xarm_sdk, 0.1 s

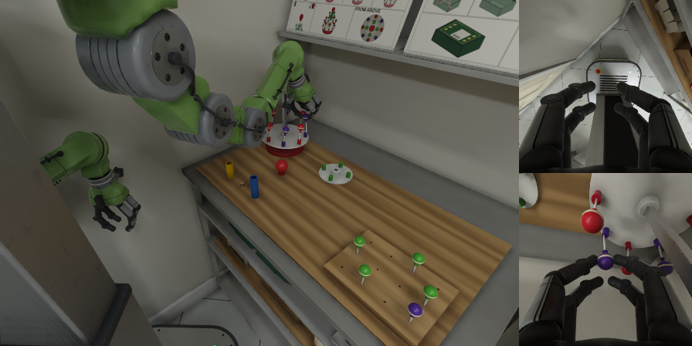R 661 -488 149, 34 -31 -89, 61 79 -4, 19, tips 18 -17 146, 18 18 146, -18 11 144, -18 -11 144. L 241 70 25, 0 0 -100, 0 -100 0, 29, tips 18 23 147, 18 -22 146, -18 -22 146, -18 23 146. Base. Camera -320 -386 619, 80 7 -60, 5 -100 -6
right.set_servo_cartesian([661.0, -488.5, 148.7, -177.6, 27.1, 143.2])
right.set_gripper_position(128)
right.move_thumb(18.3, -16.8, 146.1)
right.move_index(18.4, 18.1, 146.3)
right.move_middle(-18.4, 10.8, 144.4)
right.move_ring(-18.4, -11.0, 144.4)
left.set_servo_cartesian([241.2, 69.8, 25.1, -179.9, 0.0, -0.1])
left.set_gripper_position(197)
left.move_thumb(18.4, 22.8, 146.6)
left.move_index(18.4, -22.5, 146.3)
left.move_middle(-18.4, -22.5, 146.3)
left.move_ring(-18.4, 22.5, 146.3)
base.move(0.0, 0.0, 0.0)

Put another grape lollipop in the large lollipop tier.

right.set_servo_cartesian([662.1, -487.5, 142.0, -177.1, 27.2, 143.5])
right.set_gripper_position(13)
right.move_thumb(18.4, -12.7, 144.9)
right.move_index(18.4, 11.5, 144.2)
right.move_middle(-18.4, 11.1, 144.5)
right.move_ring(-18.4, -11.4, 144.5)
left.set_servo_cartesian([241.5, 69.5, 24.9, -179.9, 0.0, -0.1])
left.set_gripper_position(198)
left.move_thumb(18.4, 23.4, 146.9)
left.move_index(18.4, -22.6, 147.0)
left.move_middle(-18.4, -22.6, 147.0)
left.move_ring(-18.4, 22.6, 147.0)
